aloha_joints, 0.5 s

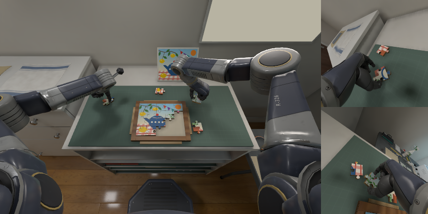R joints 12 91 -117 58 83 -99 144, 560 -206 68, -1 -2 -100, -16 -99 2, 28, tips 15 17 124, 15 75 125, 6 44 68, -10 41 61, -22 40 55. L joints 43 79 -102 80 42 -83 102, 579 312 49, 1 2 -100, -57 -82 -2, 32, tips 15 -14 124, 15 -79 125, 6 -43 74, -10 -40 66, -21 -40 59. Torso joints 615. Base. Head 0 54. Camera 108 1 606, 58 0 -81, 0 -100 0
[0.745, 1.377, -1.778, 1.401, 0.734, -1.442, 1.786, 0.33, 0.015, -0.014, 0.124, 0.015, -0.079, 0.125, 0.006, -0.043, 0.074, -0.010, -0.040, 0.066, -0.021, -0.040, 0.059, 0.203, 1.594, -2.044, 1.006, 1.457, -1.730, 2.516, 0.29, 0.015, 0.017, 0.124, 0.015, 0.075, 0.125, 0.006, 0.044, 0.068, -0.010, 0.041, 0.061, -0.022, 0.040, 0.055, 0.615, 0.000, 0.000, 0.000, -0.002, 0.943]

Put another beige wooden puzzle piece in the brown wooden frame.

[0.746, 1.376, -1.779, 1.402, 0.733, -1.442, 1.787, 0.33, 0.015, -0.015, 0.124, 0.015, -0.080, 0.125, 0.006, -0.043, 0.074, -0.010, -0.040, 0.066, -0.021, -0.039, 0.059, 0.246, 1.686, -2.119, 1.307, 1.182, -1.348, 2.074, 0.13, 0.015, 0.022, 0.123, 0.015, 0.071, 0.125, 0.006, 0.044, 0.069, -0.010, 0.041, 0.061, -0.021, 0.040, 0.055, 0.615, 0.000, 0.000, 0.000, -0.002, 0.942]
